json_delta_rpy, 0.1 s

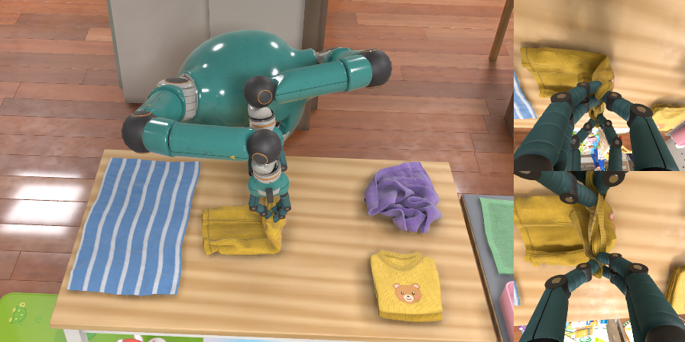R 558 -123 893, -10 14 -99, 28 95 11, 0, tips 0 -9 146, 12 4 147, -12 6 147. L 467 -99 906, 24 2 -97, 26 96 9, 0, tips 0 7 145, 12 -4 148, -12 -4 147. Base. Camera 1518 -526 1993, -68 26 -68, 34 94 2

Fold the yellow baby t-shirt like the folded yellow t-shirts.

{"right": {"position": {"x": -1.8, "y": -5.6, "z": -2.8}, "rotation": {"roll": 0.9, "pitch": -0.7, "yaw": -0.2}}, "left": {"position": {"x": -2.1, "y": -7.2, "z": -3.7}, "rotation": {"roll": 1.3, "pitch": -0.5, "yaw": -0.2}}}
